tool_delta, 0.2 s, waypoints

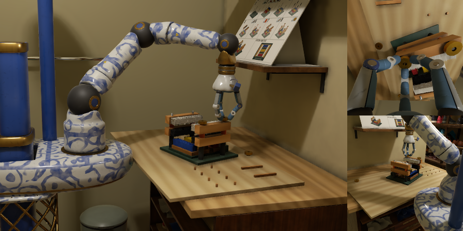R 186 278 1408, 0 100 0, -97 0 23, 23, tips 0 -19 145, 16 10 146, -18 10 146. Base. Camera 445, 0 20 98, 100 -3 0

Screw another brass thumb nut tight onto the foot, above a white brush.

R499500502500500461501t500499500i501500500m499501500
